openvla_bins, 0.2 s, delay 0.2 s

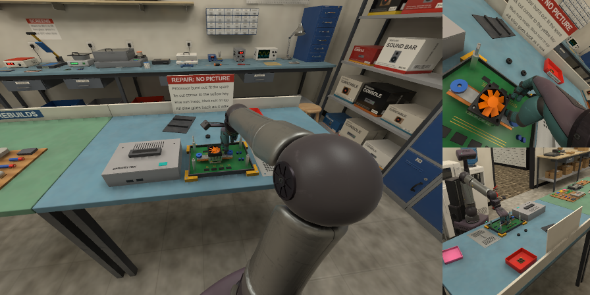R 20 2 716, 0 80 61, -15 -60 79, 29, tips 19 24 125, 24 67 125, 6 67 125, -10 40 66, -21 39 59. Base. Head -24 37. Camera 1342, 0 -80 -60

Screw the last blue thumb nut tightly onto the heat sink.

136 131 125 128 128 128 53 126 128 128 128 128 128 128 128 128 128 128 128 128 128 128 128 128 128 128 128
